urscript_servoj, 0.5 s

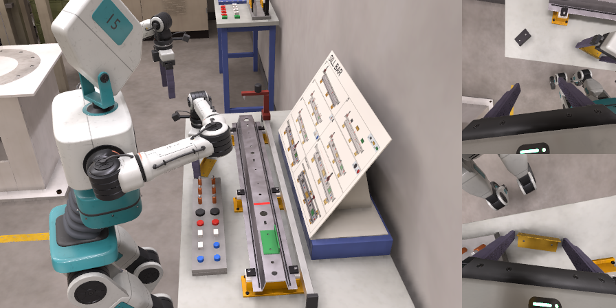R joints 95 -4 -95 84 96 -85 -58, 390 98 15, 0 0 -100, 57 82 0, 128. L joints 130 73 -97 113 -65 114 -135, 339 353 213, 0 0 -100, 0 -100 0, 102. Torso joints 297. Base. Camera 43 -1280 982, 26 79 -55, 94 -33 -3
servoj([1.6582, -0.0686, -1.6574, 1.4671, 1.6674, -1.4870, -1.0108]) # right
rq_move(0) # right
servoj([2.2763, 1.2736, -1.6862, 1.9762, -1.1368, 1.9918, -2.3606]) # left
rq_move(51) # left
set_torso([0.297])
set_base([0.000, 0.000, 0.0000])

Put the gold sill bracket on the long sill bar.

servoj([1.6643, -0.0687, -1.6510, 1.4669, 1.6728, -1.4942, -1.0110]) # right
rq_move(57) # right
set_base([0.000, 0.000, -0.0002])
